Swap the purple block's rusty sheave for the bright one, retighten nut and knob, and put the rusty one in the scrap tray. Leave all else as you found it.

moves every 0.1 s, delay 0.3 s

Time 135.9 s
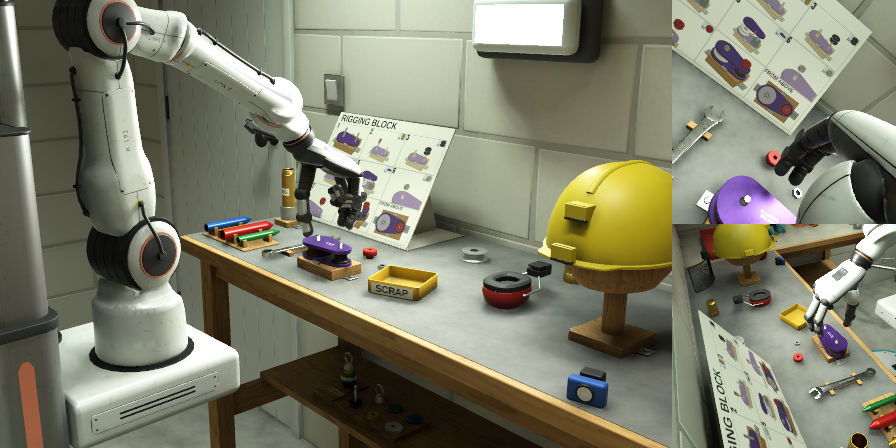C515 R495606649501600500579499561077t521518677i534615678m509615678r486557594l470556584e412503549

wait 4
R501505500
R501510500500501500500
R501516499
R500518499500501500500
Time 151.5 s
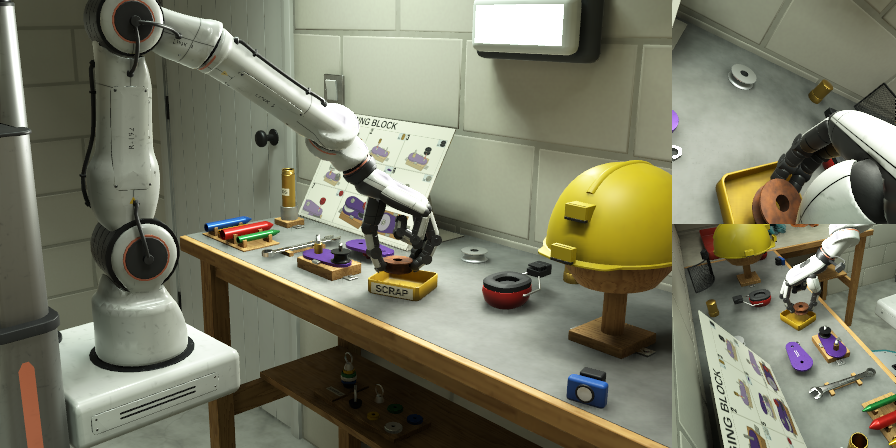C515 R529618616500600499598500520046t520532676i534599678m509599677r486561579l469560572e421503558

R500505499
R500503499
R500502499500501500500m500494499
hold
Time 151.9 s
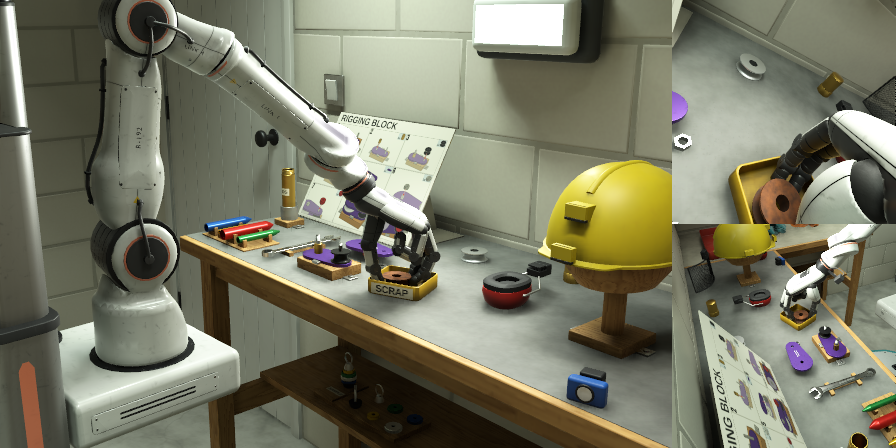C515 R529625617500600499598500521046t521532676i534599678m509599677r486561579l469560572e424503560

hold
Rt502513498i499493499m500495499
Rt501504499i500498499m500498499
Rt500499500i500501500m500501500
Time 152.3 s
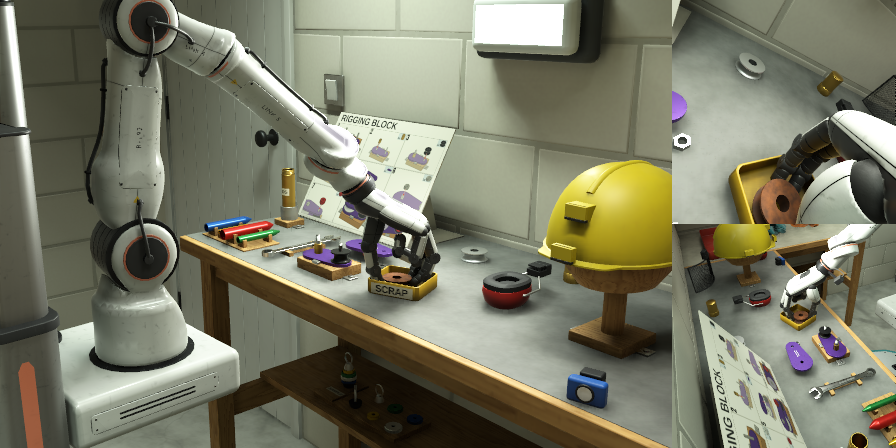C515 R529626617500600500598500520046t520532676i534598678m509599677r486561579l469560572e425503561

Rt500499500i500501500
Rt500498500i500502500m500502500
Rt500497500i500503500m500503500
Rt500497500
Rt500496500i500503500
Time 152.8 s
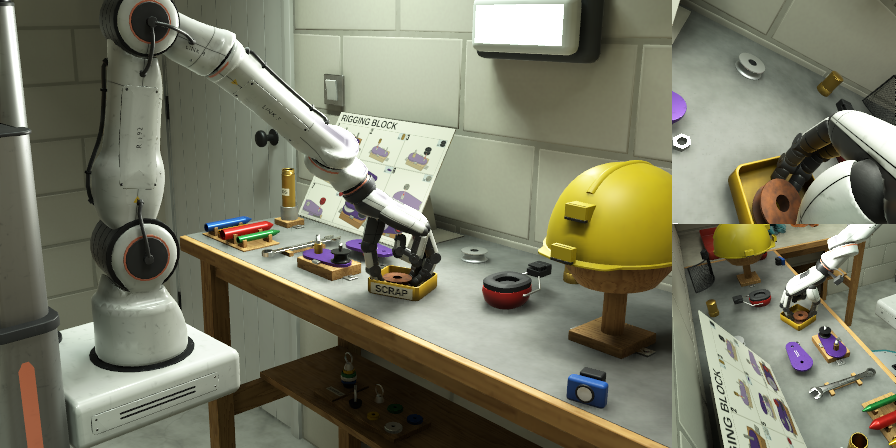C515 R529626617500600500598500520048t520531676i534600678m509600678r486561579l469560572e425503561

R499500499m500502500
R498494499t500496501i499502501
R499486499t501496501i499502501
R500477499
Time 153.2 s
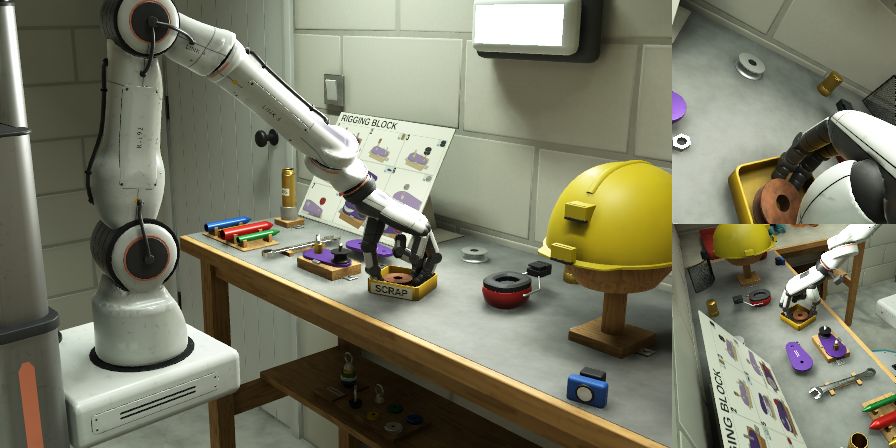C515 R529626617500600500598500520051t520530676i534601677m509603678r486561579l469560572e425503561

R500475499t500502500r500499502l500499502
R500483499t500502500i501500500r500498506l501497504
Rt501502500r500495507l501497508
R500500500r500498508l500499505
